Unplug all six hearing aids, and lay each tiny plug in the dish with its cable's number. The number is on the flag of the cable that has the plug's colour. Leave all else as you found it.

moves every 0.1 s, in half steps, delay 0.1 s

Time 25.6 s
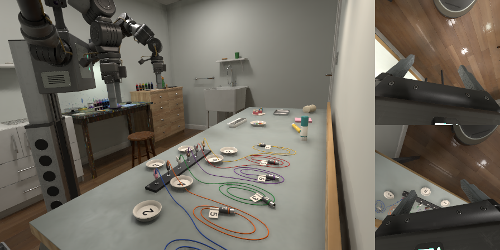C514 R438521418500600500481500598110e392413400 L460515533500600500480500598110e414422576

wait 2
R501498497
R503498493501500497500
R506498487503502493500
R509496483505502492500
R510496478505502492500
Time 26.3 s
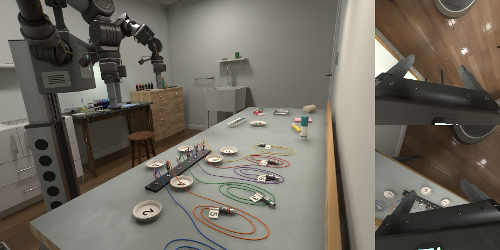C514 R439521417502600501481500598110e391414399 L460515533500600500481500598110e414423576

R512496474505502490500
R515498470507502489500e464526470
R517500466508502486500e462532467
R516502465508500486500e462536467
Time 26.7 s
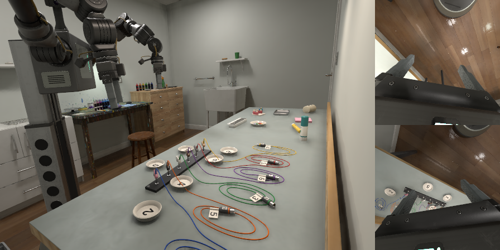C514 R442520412509599505483496598110e384417394 L460515533500600500481500598110e414423576

R520504463507500484500e462542467
R520510463509500483500e462550467
R522514466510498482500e463556466
R525518471510496482500e469562467
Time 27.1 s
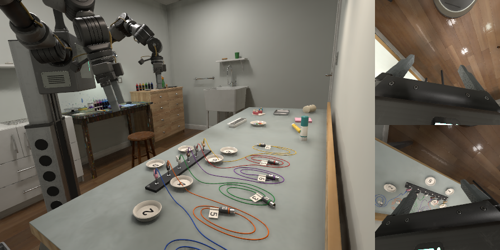C514 R445521404519598511482492598110e377426387 L460515533500600500481500598110e414423576

R528524474510496482500e475568470
R533528480510494482500e483570475
R538530486510490482500e491576477
R545532494508488481500e500578481
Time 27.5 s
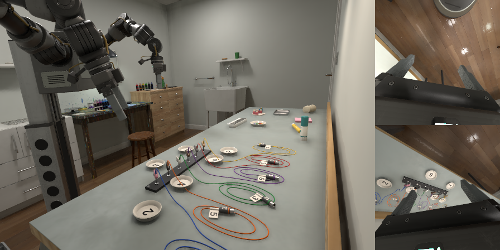C514 R451526399530593520478487597110e371439381 L460515533500600500481500598110e414423576

R550532502508486481500e511576487
R558532512505484481500e521572492
R565528519504482479500e531572498
R572524527502480480500e540564501
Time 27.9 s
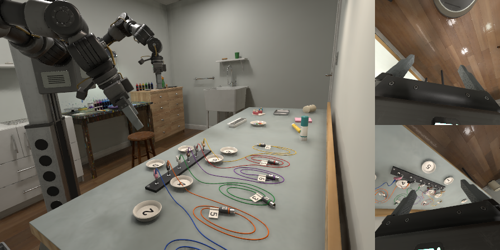C514 R461532399540587528466485593110e373454378 L460515533500600500481500598110e414423576

R576516534499478479500e549552508
R578510537495476480500
R583502541492474479500e561538517 Le499500498
R581502545489472481500e568528520
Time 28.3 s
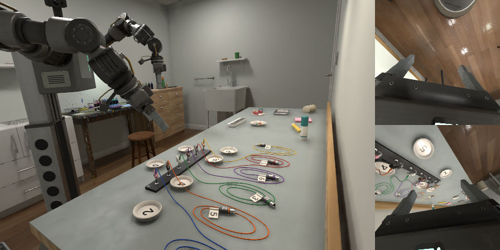C514 R476536405546581535450491586110e383466380 L460515533500600500480500598110e414423576

R579510553482466485500e583520530
R564530560472458496500e599514541
R541550557459450506500e601502551
R527548549451444511500e606488560
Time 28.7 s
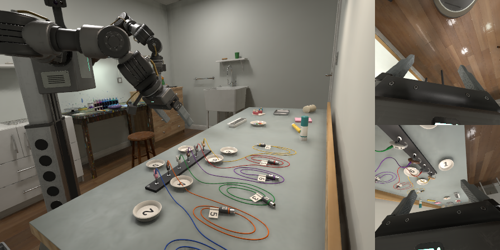C514 R491539415545582537431505572110e399471386 L460515533500600500481500598110e414422576

R521534534447444513500e600478566
R517512517444444512500e594464567
R519490500444448512500e582454570
R519472489446450511500e571450567 L498498501
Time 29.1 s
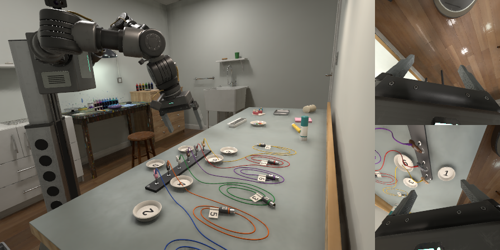C514 R496547422526595519408518535110e418467398 L460515533500600500481500598110e414422576

R518466480447454513500e562452568
R515464475452458513500e552454564
R511468475457464514500e542462559
R507472477464468514500e532470549
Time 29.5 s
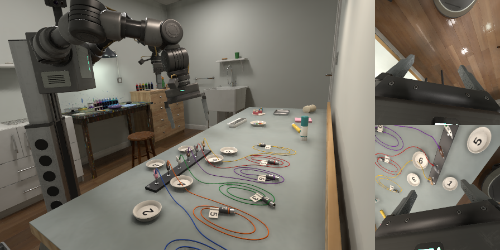C514 R500541419517598491401516496110e431457412 L460515533500600500481500598110e414423576

R505478481469472514500
R504482484474476511500
R504484488482482509500
R501488490487490505500
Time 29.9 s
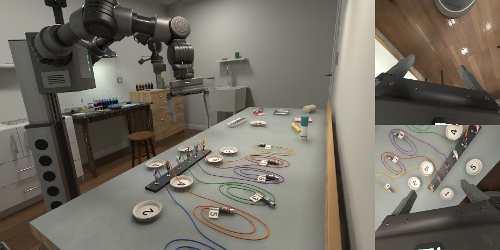C514 R501536415512595473404504474110e437452421 L460515533500600500481500598110e414422576

R500494496492494502500
R499498498
hold
hold
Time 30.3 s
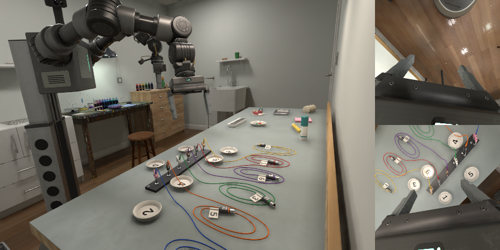C514 R501534413511594467405500468110e438451423 L460515533500600500481500598110e414422576

R502524492500502500460
R504550484500502500460
R506576475501500502460
R510582473500500500460
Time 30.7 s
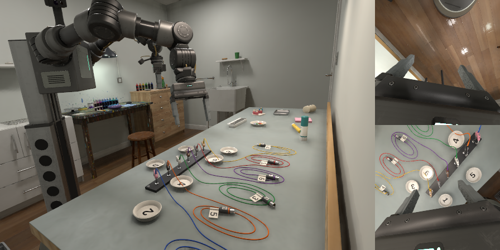C514 R502541411511594467405500469090e439454423 L460515533500600500480500598110e414422576

R507570477500500500460
R505544485499500498460
R501518495499500498460
R499504498
